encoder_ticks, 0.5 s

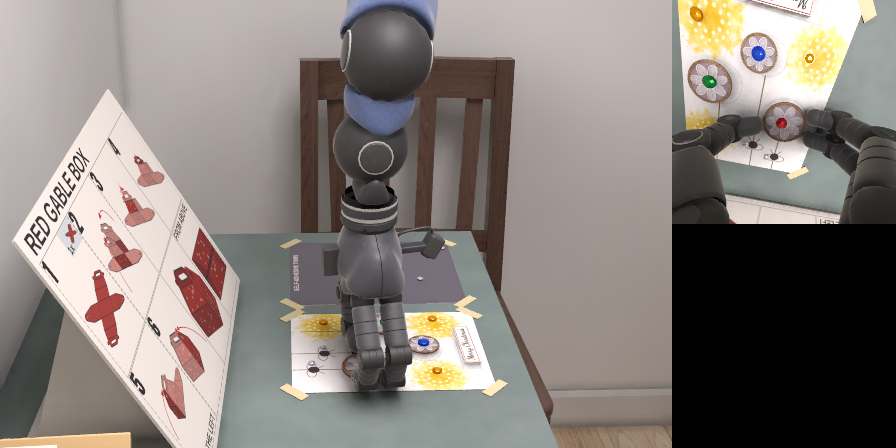R joints -53 131 23 113 -47 8 83, 662 -459 807, 0 0 -100, 50 86 0, 50, tips 0 -37 162, 15 35 162, -15 35 161. Torso joints 640. Base. Camera 1353 211 1426, -63 -66 -42, -73 69 1
1445,3543,2307,3330,1508,2145,2996,50,0,-37,162,15,35,162,-15,35,161,640,0,0,2048

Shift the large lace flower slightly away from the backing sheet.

1453,3552,2316,3332,1501,2156,3007,40,0,-32,158,15,31,160,-15,31,160,640,0,0,2048
